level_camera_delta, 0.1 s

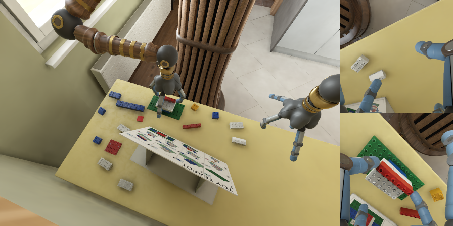R -16 723 465, -2 100 0, 93 2 -36, 96, tips 0 -57 179, 117 0 177, 0 58 178, -116 0 177. L 482 665 275, 0 100 0, 100 0 0, 106, tips 0 62 179, 146 0 158, 0 -63 179, -146 0 157. Base. Camera 1493, 0 89 46, 100 0 0

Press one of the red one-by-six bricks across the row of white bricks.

R500488500500500500510t500495500i520500488m500505500r479500488 L500500500500500500499t500500500i500500500m500500500r500500500 B500500500
